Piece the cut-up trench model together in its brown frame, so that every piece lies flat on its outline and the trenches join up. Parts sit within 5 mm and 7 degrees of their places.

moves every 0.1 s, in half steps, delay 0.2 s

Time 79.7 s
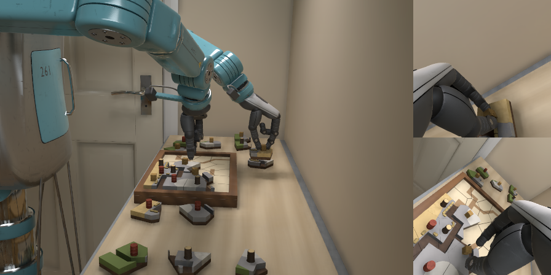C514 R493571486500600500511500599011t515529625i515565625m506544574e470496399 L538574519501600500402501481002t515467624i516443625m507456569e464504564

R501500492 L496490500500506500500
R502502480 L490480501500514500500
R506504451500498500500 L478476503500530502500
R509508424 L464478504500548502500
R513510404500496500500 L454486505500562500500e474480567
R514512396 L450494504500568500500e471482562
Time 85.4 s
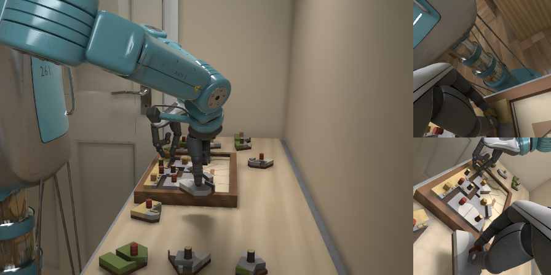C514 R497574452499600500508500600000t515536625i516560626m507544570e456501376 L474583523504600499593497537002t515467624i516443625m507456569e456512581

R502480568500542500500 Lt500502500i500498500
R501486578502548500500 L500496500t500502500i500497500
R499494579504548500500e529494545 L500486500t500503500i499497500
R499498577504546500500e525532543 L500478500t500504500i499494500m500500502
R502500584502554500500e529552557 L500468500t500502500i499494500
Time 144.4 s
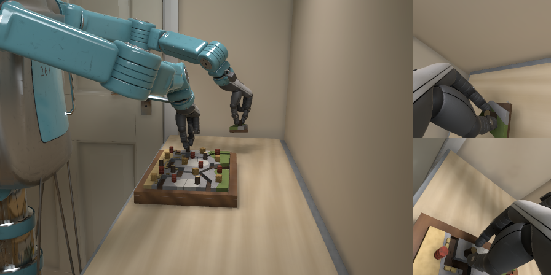C514 R488577540503600502540497592008t515531624i516565626m507544570e467519445 L526570571500600500416500446002t515467625i516443626m507457570e444506598

R496486448t500484500i500515500m499500502 L487500441498570500500
R495496418t500483500i500516500m499500502 L487500441500570500500e495490507
R490500398498500502500e513496400 L487500441500570500500
R489502390m500500501e506494393 L489498441498572500500
R489502389e497494390 L487500441498572500500
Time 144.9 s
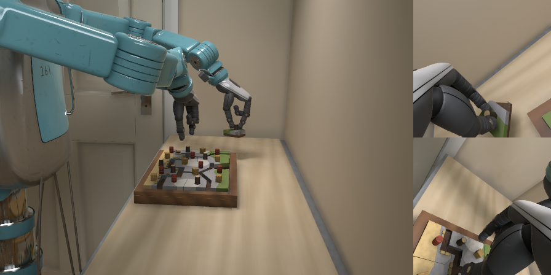C514 R487571526503600502540497592034t515513625i515581626m506543573e471518428 L522570555499600500400499508002t515467625i516443626m507457570e442504600

R489502389 L487500443500570500500
R491500388 L487500441500570500500
R491500388498500502500 L487500441500572500500
R491500388 L487500443500572500500
R489500389498498502500 L487500441500572500500
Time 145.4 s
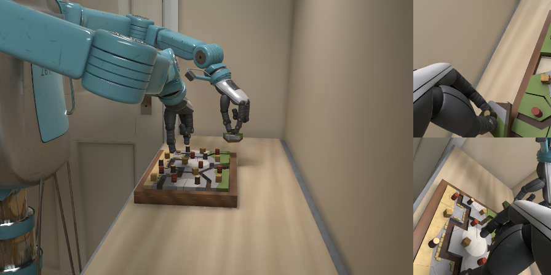C514 R484571497502600501540498592039t515509625i515584626m506543574e466517399 L519570539499600500426499567002t515467625i516443626m507457570e446505596

R489502389e450474401 L487500441500572500500
R491502388498500502500 L487500441500572500500
R492500394 L487500441502572500500
R491500404 L485500441502570500500
R494500430498500502500 L487500443502570500500
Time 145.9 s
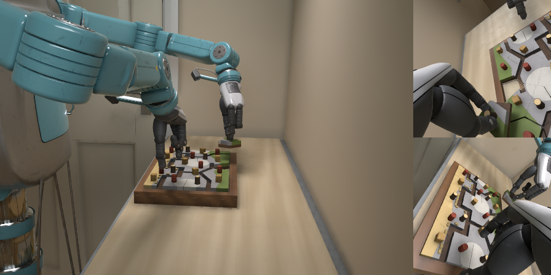C514 R481571467501600500540499592039t515509625i515584626m506543574e452511373 L516570524499600501482499598002t515467625i516443626m507457570e456511581

R495500460 L490504445500566500500
R500502484 L493518457500554500500
L495532470502538500500
R500500500 L496534484502520500500t501496499m500500499
L497526494
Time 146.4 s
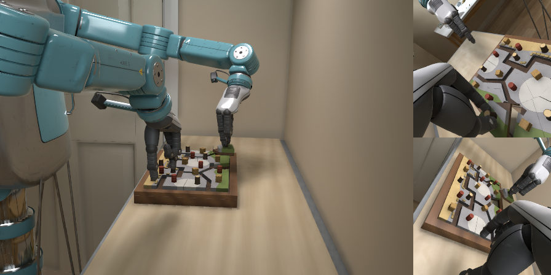C514 R480571454500600500540500592039t515509625i515584626m506543574e445509366 L513572510500600501538499592002t515467625i516443626m507457570e464513560

L498514500
hold
hold
hold
L502500500500500498500
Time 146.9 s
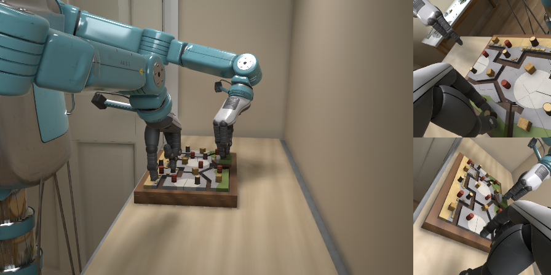C514 R480571454500600500540500592039t515509625i515584626m506543574e445508366 L512577509500600502543498590002t515467625i516443626m507456570e464515557

L502500500502502498500e500492502
L500504500504502498500e500494502
L500508498502500498500e500498502
L498514498
L498512500
L494508501
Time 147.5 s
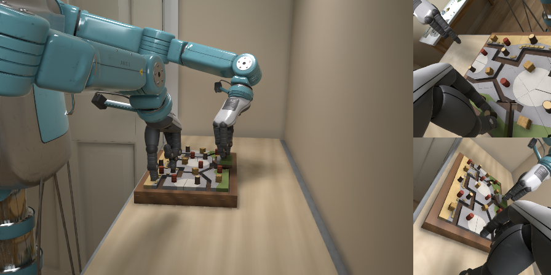C514 R480571454500600500540500592039t515509625i515584626m506543574e445509366 L512578509502600503544496590002t515467625i516443626m507456570e464514558

L492504499
L492502501
L494500501
L496500500
L498502500
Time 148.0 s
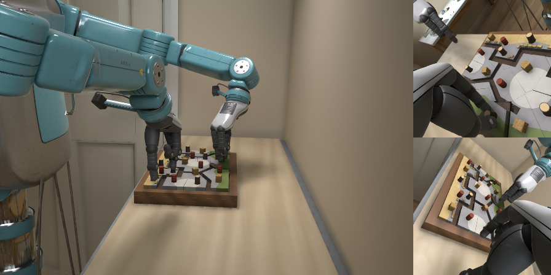C514 R480571454500600500540500592039t515509625i515584626m506543574e445509366 L511580509502600503543496590002t515467625i516443626m507456570e463515560

L500508500
L500514500
L500514500
L500510500
hold
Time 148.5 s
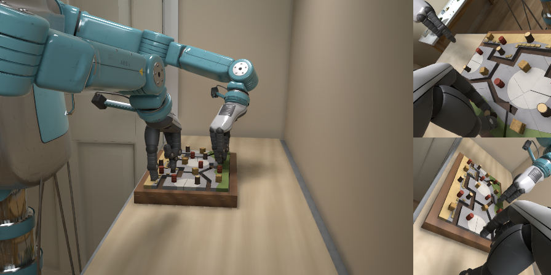C514 R480571454500600500540500592039t515509625i515584626m506543574e445509366 L510582509502600503544496590002t515467625i516443626m507456570e463517559

L500502500
hold
hold
L500502500t501497499i501503499
Lt500499500i500501500
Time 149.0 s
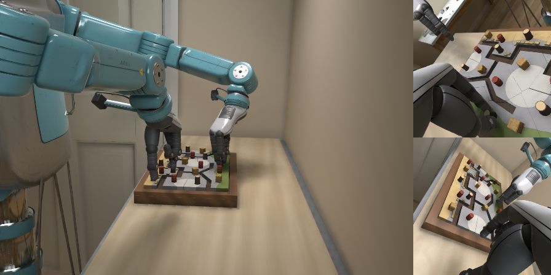C514 R480571454500600500540500592039t515509625i515584626m506543574e445509366 L510583509502600503543496590002t515467624i516443626m507456570e463517559

Lt500501500i500499500
Lt500502500i500499500
L500494500t500502500i500498500
L500484500t500503500i499497500
L500460500t500505500i499493500m500500501
L500442502t500501500i499497500m500500502
L500432500t500505500i499493500
L502432502500498500500t500509500i500490500m500500502
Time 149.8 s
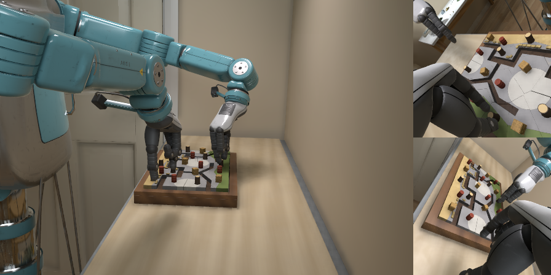C514 R480571454500600500540500592039t515509625i515584626m506543574e445509366 L510577509502600503543496590009t515471625i515438626m507456570e463514561

L512446513500490500500t500515500i500485499m500500502
L523466528500478500500t500517500i500482500m500500502e499476522
L542484548498458500500m500500502e493484531
L558496566496442500500t500506500i500492500
L567500577496432500500
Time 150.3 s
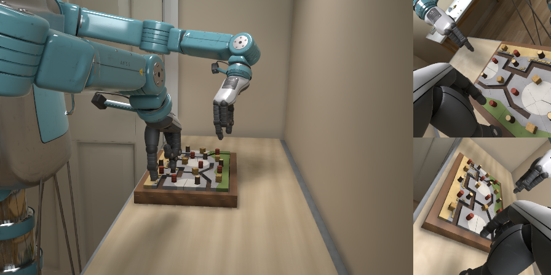C514 R480571454500600500540500592039t515509625i515584626m506543574e445509366 L514563513502600504533496594033t515487625i515420626m507457573e463507567

L570502581496430500500
L567500575496434500500
L558500564498442500500
L539500544500460498500
L521500524500478498500
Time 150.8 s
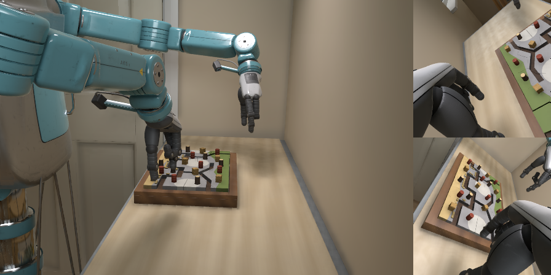C514 R480571454500600500540500592039t515509625i515584626m506543574e445508366 L531563532499600500473500596040t515490625i515416626m507457574e460508574

L507500509
hold
hold
hold
L500500500
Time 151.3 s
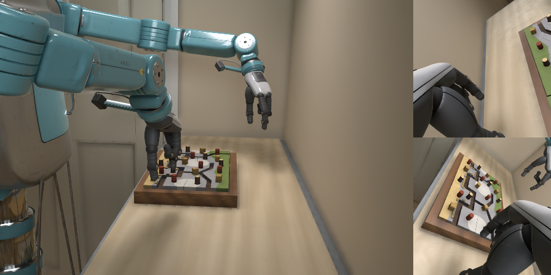C514 R480571454500600500540500592039t515509625i515584626m506543574e445508366 L535563537500600500459500591040t515490625i515415626m507457574e460508575

hold
hold
hold
hold
hold
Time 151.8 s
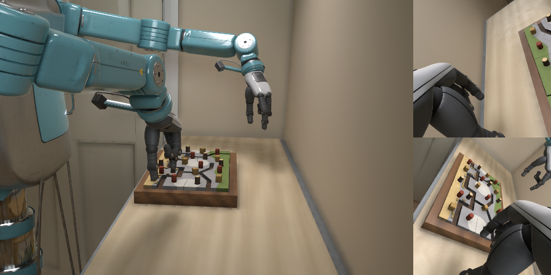C514 R480571454500600500540500592039t515509625i515584626m506543574e445508366 L535563537500600500459500591040t515490625i515415626m507457574e460508575

hold
hold
hold
hold
hold
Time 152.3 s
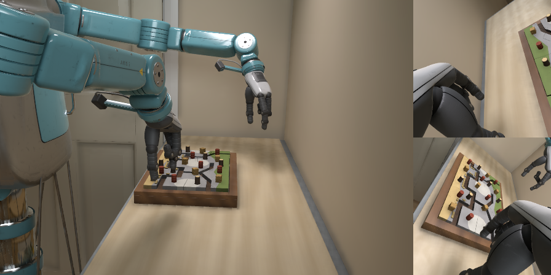C514 R480571454500600500540500592039t515509625i515584626m506543574e445508366 L535563537500600500459500591040t515490625i515415626m507457574e460508575

done
